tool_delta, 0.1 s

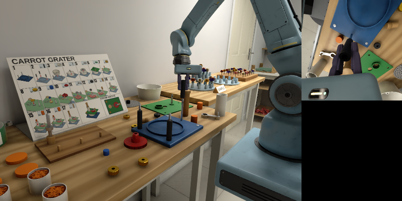R 123 171 792, -2 94 -34, -100 -1 3, 16. Camera 328, 0 28 96, 100 -2 0

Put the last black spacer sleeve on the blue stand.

R496500510500500500494
